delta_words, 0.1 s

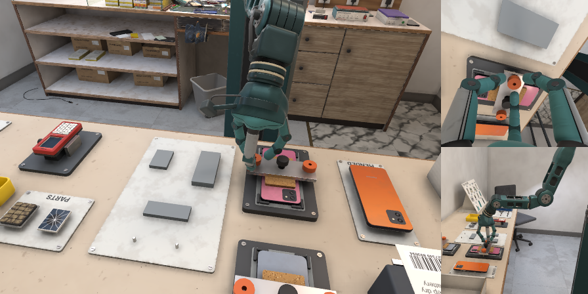R 81 349 444, 3 100 9, 35 -9 93, 35, tips 0 -26 153, 22 13 152, -23 13 152. Base. Camera 1208, 2 60 80, 100 -3 0

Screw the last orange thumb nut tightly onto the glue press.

R left 1 ccw 12 open 1i500500499m500500500 B500500500
